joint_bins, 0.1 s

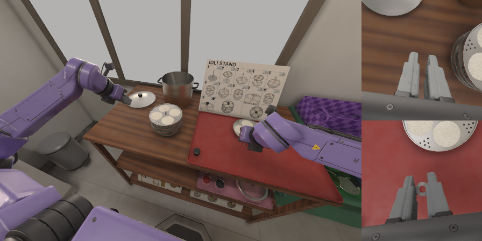R joints 118 51 78 129 48 97 51, 477 -142 892, 54 -2 -84, -3 -100 1, 18. L joints 143 89 62 118 57 99 -2, 494 398 953, 55 -1 -83, -3 -100 0, 14. Torso joints 566. Base. Head 17 45. Camera 128 24 1285, 68 21 -71, 29 -96 0

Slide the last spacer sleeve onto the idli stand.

127 113 131 117 132 127 127 0 128 128 128 128 128 128 128 37 128 128 128 128 128 128
